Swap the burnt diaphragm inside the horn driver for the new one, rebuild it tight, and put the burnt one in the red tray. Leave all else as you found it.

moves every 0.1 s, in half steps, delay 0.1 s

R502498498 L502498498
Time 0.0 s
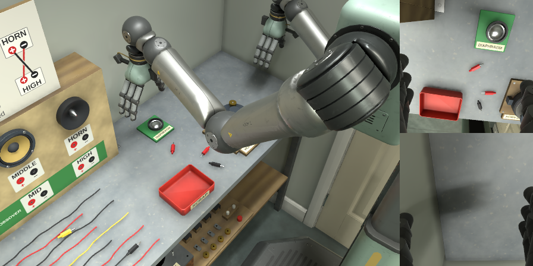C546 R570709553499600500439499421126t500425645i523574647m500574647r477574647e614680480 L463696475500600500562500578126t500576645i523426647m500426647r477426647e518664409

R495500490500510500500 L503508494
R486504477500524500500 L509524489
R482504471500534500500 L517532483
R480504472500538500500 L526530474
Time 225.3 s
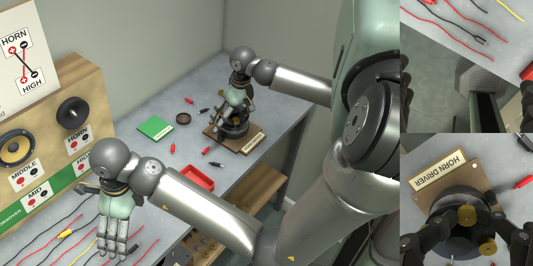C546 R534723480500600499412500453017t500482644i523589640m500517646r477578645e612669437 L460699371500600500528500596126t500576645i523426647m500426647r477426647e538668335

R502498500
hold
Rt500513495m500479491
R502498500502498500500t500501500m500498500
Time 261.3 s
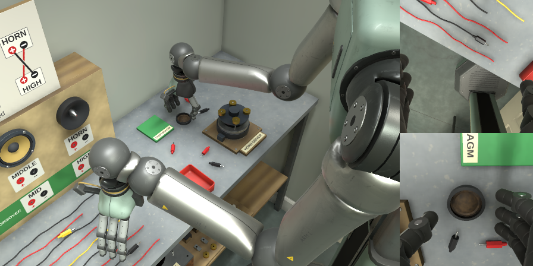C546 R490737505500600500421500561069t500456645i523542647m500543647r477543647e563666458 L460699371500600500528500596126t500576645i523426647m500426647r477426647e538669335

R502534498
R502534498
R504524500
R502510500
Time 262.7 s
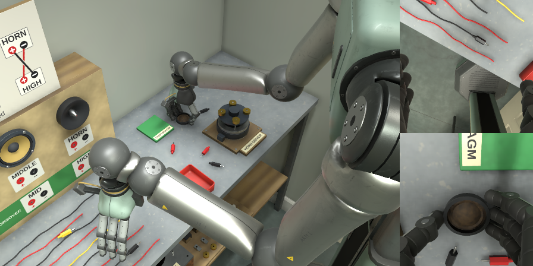C546 R490745505500600500421500561052t500465646i523529647m500535647r477530647e561665456 L460699371500600500528500596126t500576645i523426647m500426647r477426647e538669335

Rt500507498r500499499
Rt500509498i500495499m500491499r500496499
hold
Rm500490499r500497500
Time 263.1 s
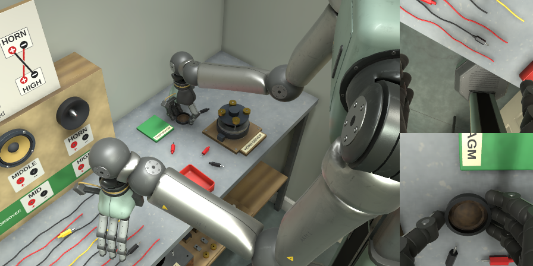C546 R490745505500600500421500561051t500466645i523530646m500536647r477531646e561665456 L460699371500600500528500596126t500576645i523426647m500426647r477426647e538669335

Rm500489498
R502492498500496500500t500508499i500498500m500488498r500498500
R502478496500486500500
R503464486500476500500
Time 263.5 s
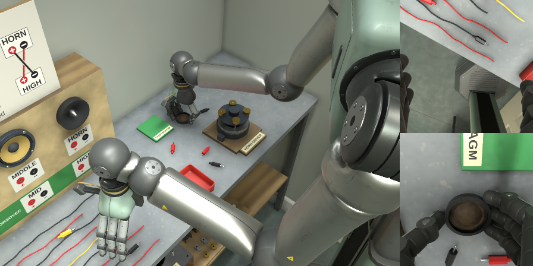C546 R490743505500600500419500559051t500467645i523528646m500535647r477529646e561665456 L460699371500600500528500596126t500576645i523426647m500426647r477426647e538669335

R505456467500468500500
R506458451500464500500
R505464437500464500500
R504470427500464500500
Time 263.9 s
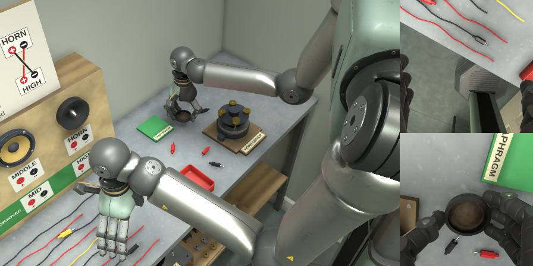C546 R490735497500600500407500537051t500466645i523528646m500535647r477528646e568668456 L460699371500600500528500596126t500576645i523426647m500426647r477426647e538669335

R503478421500464500500
R503484421500464500500
R505488421500464498500
R505490419498464498500
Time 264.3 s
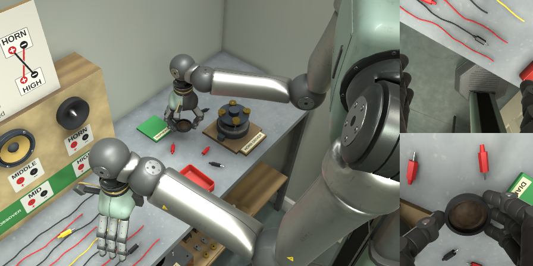C546 R491730480500600501401500510051t500466645i523528646m500535647r477528646e575670453 L460699371500600500528500596126t500576645i523426647m500426647r477426647e538669335

R506492423498466500500
R505494421500466500500
R505498419500464500500
R503498421498464500500
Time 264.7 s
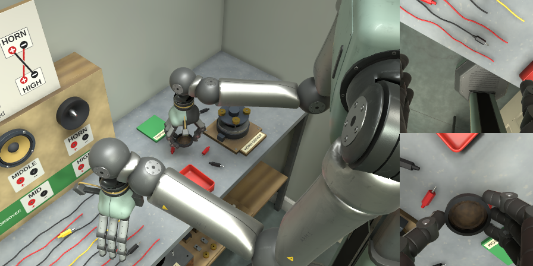C546 R492729462500600501401500483051t500466645i523528646m500535647r477528646e580671450 L460699370500600500528500596126t500576645i523426647m500426647r477426647e538669335

R505500421498464500500
R505500421500464500500
R506502423500464500500
R504504425498464500500
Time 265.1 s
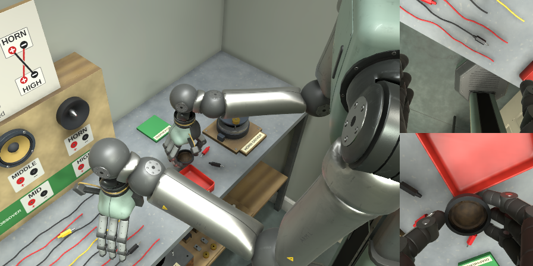C546 R493729445500600501410500456051t500466645i523528646m500535647r477528646e583671448 L460699370500600500528500596126t500576645i523426647m500426647r477426647e538669335

R504504431498466500500
R505506439500466500500
R504512453500468500500
R502512472498476500500
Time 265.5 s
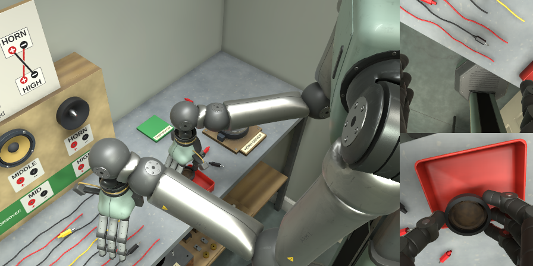C546 R493731430500600501425500434051t500466645i523528646m500535647r477528646e583671446 L460699370500600500528500596126t500576645i523426647m500426647r477426647e538669335

R503506486498488500500
hold
hold
hold
hold
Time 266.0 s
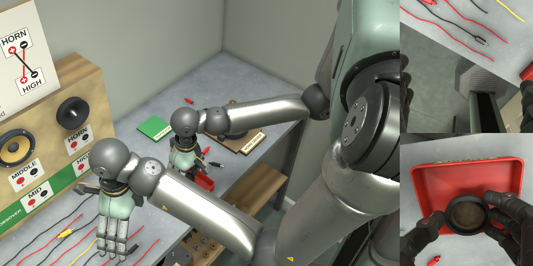C546 R493732427500600500430500428051t500466645i523528646m500535647r477528646e583671444 L460699370500600500528500596126t500576645i523426647m500426647r477426647e538669335

R502518498
R504538496
R504544496500498498500
R504536498
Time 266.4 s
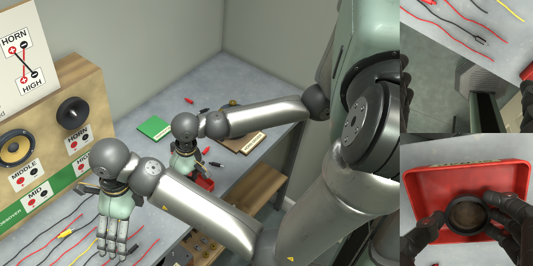C546 R494738427500600500430500428051t500466645i523528646m500535647r477528646e582671444 L460699370500600500528500596126t500576645i523426647m500426647r477426647e538669335

R502520500
hold
hold
hold
hold
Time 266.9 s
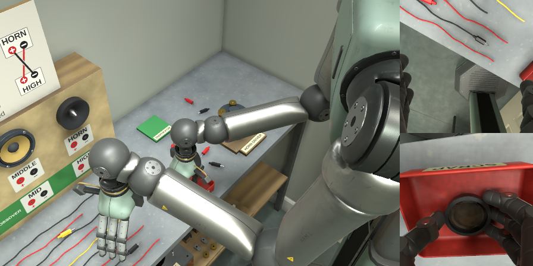C546 R494742427501600500431500428051t500466645i523528646m500535647r477528646e582671443 L460699370500600500528500596126t500576645i523426647m500426647r477426647e538669335

R502500500
R502500502
hold
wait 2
R502502500
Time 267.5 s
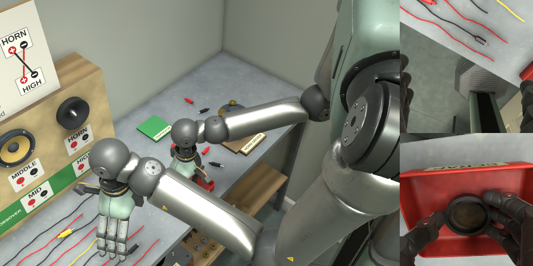C546 R494742427501600500431500428051t500466645i523528646m500535647r477528646e582671443 L460699370500600500528500596126t500576645i523426647m500426647r477426647e538669335

R502506500
R502508500
R502508500
R502498500
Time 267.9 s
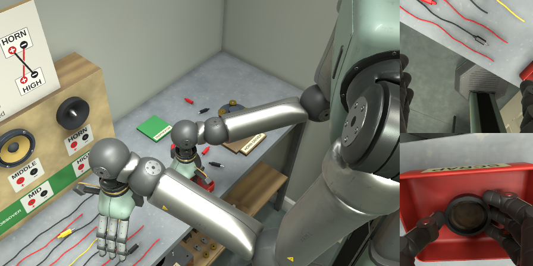C546 R494743427501600500431500428051t500466645i523527646m500535647r477528646e582671443 L460699370500600500528500596126t500576645i523426647m500426647r477426647e538669335

hold
hold
hold
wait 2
Rt500508499m500490499
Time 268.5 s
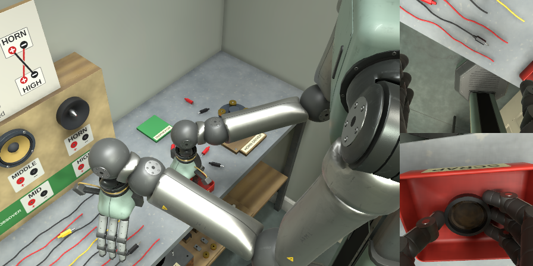C546 R494743427501600500431500428051t500466645i523527646m500535647r477528646e582671443 L460699370500600500528500596126t500576645i523426647m500426647r477426647e538669335

R500498502502500502500t500504500i500499500m500495500
R502496502502498502500t500499500i500501500m500499500r500501500
R502498500m500501500
Ri500501500
Rt500499500i500502500m500501500r500502500
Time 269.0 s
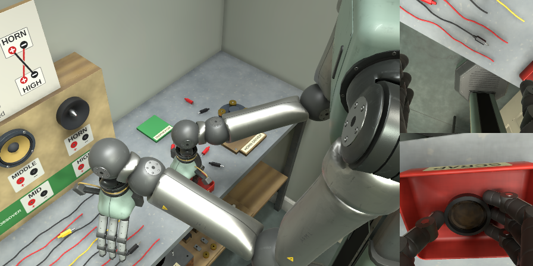C546 R494743427500600501431500427053t500465645i523528646m500536647r477529646e582671444 L460699370500600500528500596126t500576645i523426647m500426647r477426647e538669335

Rt500499500i500502500m500502500r500502500
Rt500494500i500506500m500505500r500506500
R502498500t500493499i500511500m500507499r500509500
Rt500495500m500505500r500509501
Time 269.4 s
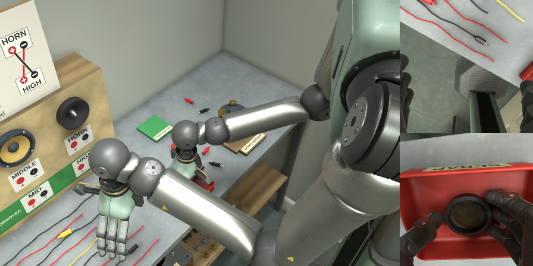C546 R494743427500600501431500427059t500462645i523531646m500539647r477532646e582671444 L460699370500600500528500596126t500576645i523426647m500426647r477426647e538669335

R502484500m500502500
R502466500i500502500m500498500
R504446498t500497500i500504500m500501500r500504500
R508430495t500493500i500507500m500505500r500507500
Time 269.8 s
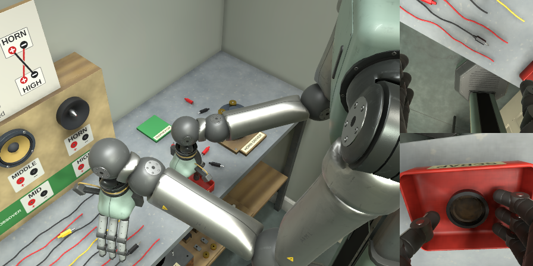C546 R494736427500600501431500427066t500458645i523540646m500542647r477540647e583671444 L460699370500600500528500596126t500576645i523426647m500426647r477426647e538669335

R515418489t500490500i500510500m500509500r500510500
R524412480500500500500t500489500i500511500m500511500r500511500
R534410471m500507500
R537410467i500505500
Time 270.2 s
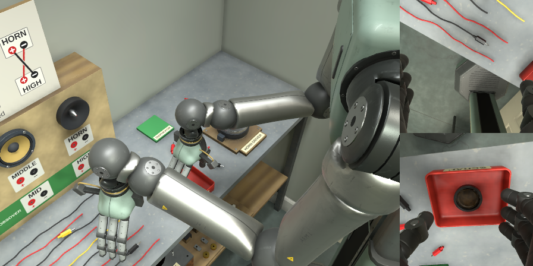C546 R498719423499600500431500427084t500449645i523550647m500551647r477550647e585671446 L460699370500600500528500596126t500576645i523426647m500426647r477426647e538669335

R539418467t500497500
R539424465
R536442469
R528462476
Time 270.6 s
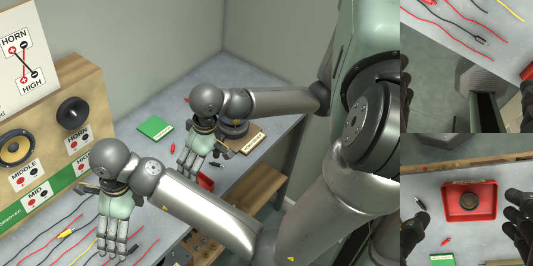C546 R506702416499600500431500427089t500446645i523553647m500553647r477552647e586671448 L460699370500600500528500596126t500576645i523426647m500426647r477426647e538669335

R517484487e505500490
R508494495e503500488
hold
hold
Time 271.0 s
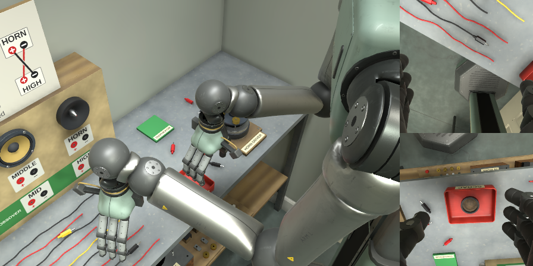C546 R509699413500600501431500427089t500446645i523553647m500553647r477552647e587671447 L460699370500600500528500596126t500576645i523426647m500426647r477426647e538669335

hold
hold
hold
hold
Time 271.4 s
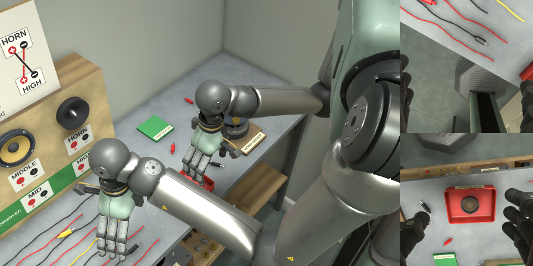C546 R509699413500600500431500427089t500446645i523553647m500553647r477552647e587671447 L460699370500600500528500596126t500576645i523426647m500426647r477426647e538669335

hold
hold
hold
hold
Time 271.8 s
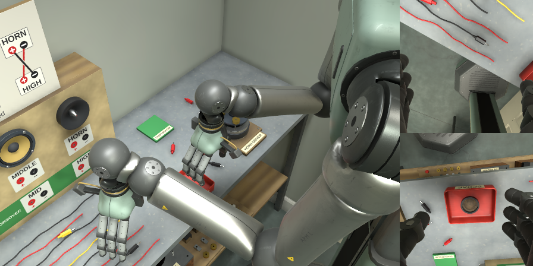C546 R509699413500600500431500427089t500446645i523553647m500553647r477552647e587671447 L460699370500600500528500596126t500576645i523426647m500426647r477426647e538669335

done
